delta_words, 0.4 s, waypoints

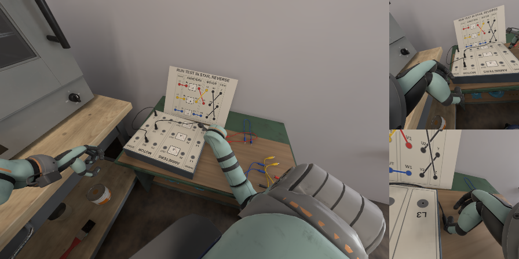R 151 548 438, -21 93 30, 80 -1 59, 12, tips 14 22 91, 14 57 92, 5 36 62. L -245 388 180, 47 88 8, 17 0 -98, 11, tips 14 -22 90, 14 -57 92, 6 -36 62. Base. Head -36 41. Camera 613, 7 75 66, 100 -9 0

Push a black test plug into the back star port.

R right 1 down 20 near 1 tipaway 2 tipleft 2 open 4t500497500i500503500 L close 1t500500500i500500500m500500500 E500500
